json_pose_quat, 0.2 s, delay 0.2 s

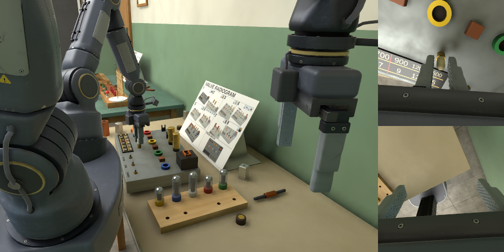R 421 -337 374, 0 0 -100, -21 -98 0, 110. L 241 431 85, 0 0 -100, 42 -91 0, 21. Base. Camera 205 -620 538, 21 91 -35, 97 -22 1
{"right": {"position": [0.421, -0.337, 0.374], "rotation": [0.002, -0.994, 0.108, 0.001], "gripper": 0.110}, "left": {"position": [0.241, 0.431, 0.085], "rotation": [0.002, 0.977, 0.213, 0.000], "gripper": 0.021}, "base": [0.000, 0.000, 0.000]}

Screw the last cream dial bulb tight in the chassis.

{"left": {"position": [0.242, 0.431, 0.085], "rotation": [0.001, 0.763, 0.647, 0.000]}}
